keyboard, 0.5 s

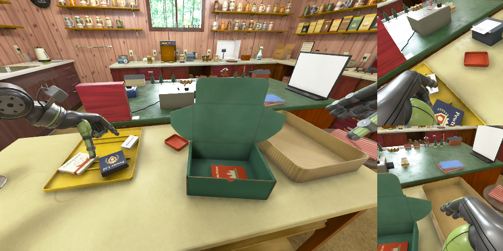R 313 135 245, -50 82 26, 47 0 88, 96, tips 15 -12 123, 21 106 124, 4 106 125, -13 107 122, -28 104 102. L -270 283 354, 37 92 -8, -15 -3 -99, 72, tips 15 12 123, 15 -106 124, 6 -43 74, -10 -40 66, -21 -39 60. Base. Head 10 32. Camera 414, 0 52 85, 100 0 0

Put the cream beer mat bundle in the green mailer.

L> a113 f13 w10 k1 e1 l2 x1
